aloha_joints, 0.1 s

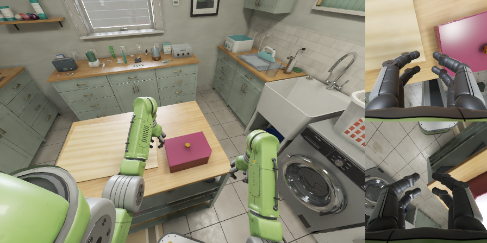R joints -5 -30 81 67 105 164 26, 450 -178 115, 0 0 -100, 9 100 0, 24, tips 18 -20 147, 18 20 147, -18 20 147, -18 -20 146. L joints 11 -19 93 39 122 147 -146, 500 261 144, 1 -1 -100, 24 -97 1, 25, tips 18 21 147, 18 -21 147, -18 -20 147, -18 21 147. Torso joints 774. Base. Head 15 45. Camera 128 4 743, 67 19 -71, 26 -97 -1
[0.193, -0.336, 1.629, 0.683, 2.125, 2.572, -2.552, 0.20, 0.018, 0.021, 0.147, 0.018, -0.021, 0.147, -0.018, -0.020, 0.147, -0.018, 0.021, 0.147, -0.093, -0.515, 1.419, 1.167, 1.838, 2.854, 0.462, 0.19, 0.018, -0.020, 0.147, 0.018, 0.020, 0.147, -0.018, 0.020, 0.147, -0.018, -0.020, 0.146, 0.774, 0.000, 0.000, 0.000, 0.261, 0.786]

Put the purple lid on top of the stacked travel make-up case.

[0.283, -0.354, 1.645, 0.679, 2.108, 2.580, -2.573, 0.20, 0.018, 0.021, 0.147, 0.018, -0.021, 0.147, -0.018, -0.021, 0.147, -0.018, 0.021, 0.147, -0.093, -0.514, 1.418, 1.168, 1.838, 2.854, 0.462, 0.19, 0.018, -0.020, 0.147, 0.018, 0.020, 0.147, -0.018, 0.021, 0.147, -0.018, -0.020, 0.146, 0.774, 0.000, 0.000, 0.000, 0.261, 0.786]
